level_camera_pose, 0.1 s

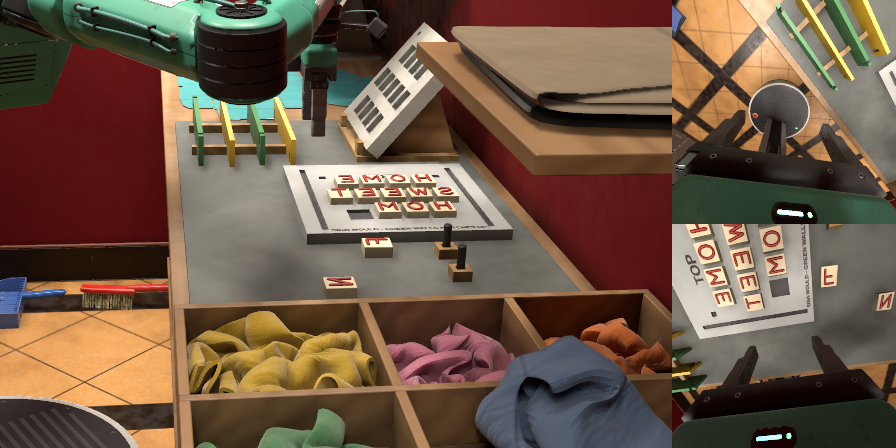R -14 457 1589, 0 100 0, 17 0 -98, 80. L -357 352 1949, 0 100 0, 73 0 -68, 110. Base. Camera 636, 1 37 93, 100 -4 0
R496614647500600500517500402080 L411588737500600500573500432110 B500500500

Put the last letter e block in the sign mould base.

R497615646501600500517500402080
